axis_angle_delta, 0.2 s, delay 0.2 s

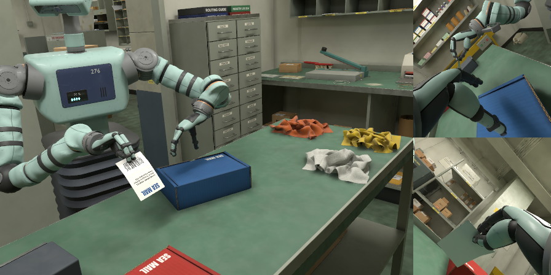R 527 -34 190, 78 24 -57, 54 17 82, 0, tips 13 34 104, 17 44 104, 3 43 106. L 459 160 146, -3 -15 -99, -24 96 -14, 81, tips 13 10 103, 17 -85 105, 3 -89 105. Base. Camera 1333 -307 510, -80 50 -32, 55 83 -7

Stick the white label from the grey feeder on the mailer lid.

right position: 0.0 0.0 0.0; rotation: 0.98 0.18 -0.10 0.1; thumb: 0.1 0.6 -0.2; index: 0.0 -0.4 -0.2; middle: 0.0 -0.3 -0.2
left position: 0.0 0.0 0.0; rotation: 1.00 -0.07 -0.04 0.1; thumb: 0.0 0.0 0.0; index: 0.0 -0.4 -0.1; middle: 0.0 0.0 0.0
base: -3.4 11.0 0.0
